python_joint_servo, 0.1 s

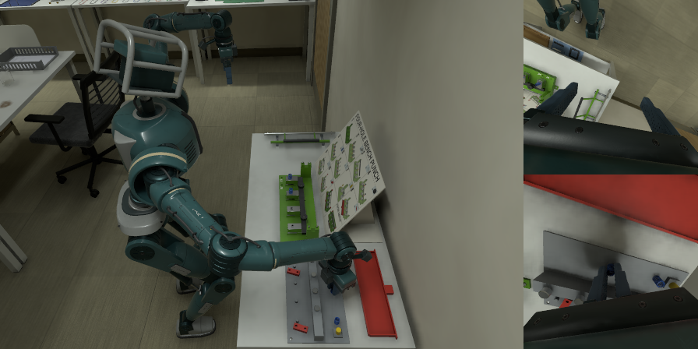R joints 85 64 -100 70 -87 76 -12, 494 -486 31, 0 0 -100, 31 -95 -1, 14. L joints 3 123 27 116 133 -98 36, 304 321 356, 0 0 -100, 0 100 0, 110. Torso joints 332. Base. Camera 217 -1004 1007, 11 73 -67, 98 -19 -4
right.servo_j([1.488, 1.116, -1.744, 1.230, -1.517, 1.328, -0.202])
right.gripper.move(0.014)
left.servo_j([0.058, 2.155, 0.465, 2.016, 2.329, -1.718, 0.630])
left.gripper.move(0.110)
torso.move(0.332)
base.move(0.000, 0.000, 0.000)

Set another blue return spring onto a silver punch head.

right.servo_j([1.527, 1.152, -1.728, 1.357, -1.538, 1.355, -0.110])
right.gripper.move(0.009)
left.servo_j([0.059, 2.153, 0.465, 2.017, 2.328, -1.719, 0.630])
